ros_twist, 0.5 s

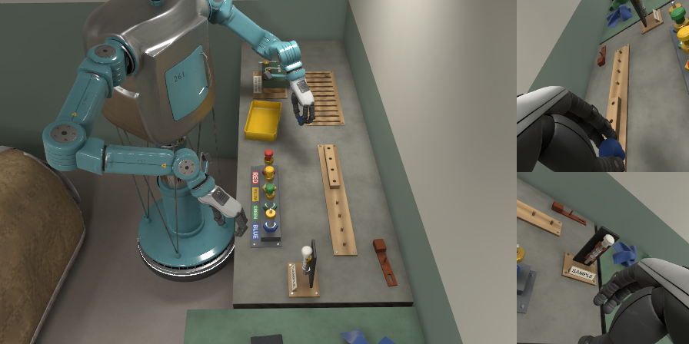R 509 -360 167, 0 0 -100, 100 0 0, 40, tips 15 19 124, 24 74 125, 6 74 125. L 473 154 163, 0 0 -100, -90 43 0, 19, tips 15 -27 124, 24 -60 126, 7 -62 125. Base. Camera 967 -984 1139, -36 61 -71, 87 50 -1

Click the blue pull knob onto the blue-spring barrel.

right_twist: {linear: {x: 0.000, y: 0.000, z: 0.000}, angular: {x: 0.00, y: 0.00, z: 0.00}}
right_gripper: {position: 0.040}
right_thumb: {thumb_x: 0.000, thumb_y: 0.000, thumb_z: 0.000}
right_index: {index_x: 0.000, index_y: 0.000, index_z: 0.000}
right_middle: {middle_x: 0.000, middle_y: 0.000, middle_z: 0.000}
left_twist: {linear: {x: 0.055, y: -0.180, z: 0.026}, angular: {x: 0.00, y: 0.00, z: -0.44}}
left_gripper: {position: 0.004}
left_thumb: {thumb_x: 0.000, thumb_y: 0.000, thumb_z: 0.000}
left_index: {index_x: 0.000, index_y: 0.000, index_z: 0.000}
left_middle: {middle_x: 0.000, middle_y: 0.000, middle_z: 0.000}
cmd_vel: {linear: {x: 0.000, y: 0.000}, angular: {z: 0.000}}
